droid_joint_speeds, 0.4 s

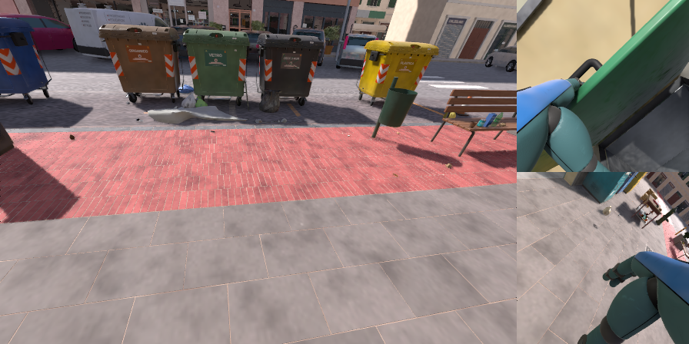R joints 29 59 -27 126 41 -85 52, 527 -225 1266, 0 0 -100, 100 0 0, 96, tips 15 -12 123, 21 106 124, 4 106 125. L joints -49 49 43 137 15 -98 83, 205 625 1283, 0 29 -96, 1 -96 -29, 96, tips 16 35 107, 21 -131 106, 4 -133 104. Torso joints 928. Base. Camera 2356 -1191 1512, -17 -81 -56, -98 17 5

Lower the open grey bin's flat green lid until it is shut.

[-0.01, 0.00, 0.00, 0.00, -0.01, 0.01, 0.00, 0.00, 0.000, 0.000, 0.000, 0.000, 0.000, 0.000, 0.000, 0.000, 0.000, 0.08, -0.07, -1.05, 0.04, -1.05, -0.07, 0.55, 0.00, 0.000, 0.000, 0.000, 0.000, 0.002, 0.003, -0.001, 0.004, 0.009, 0.004, 0.000, 0.000, 0.000]
